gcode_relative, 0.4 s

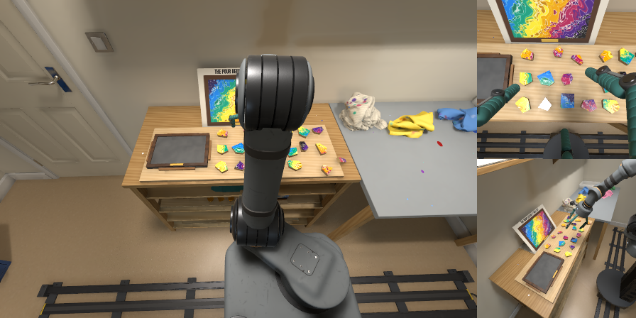R 552 102 240, 46 0 -89, 61 -73 31, 128. Base. Camera 12 167 814, 58 -2 -82, -3 -100 0

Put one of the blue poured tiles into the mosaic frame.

G91 G1 X13.0 Y-47.0 Z-28.7 A0.6 B4.6 C-1.6 S82.4
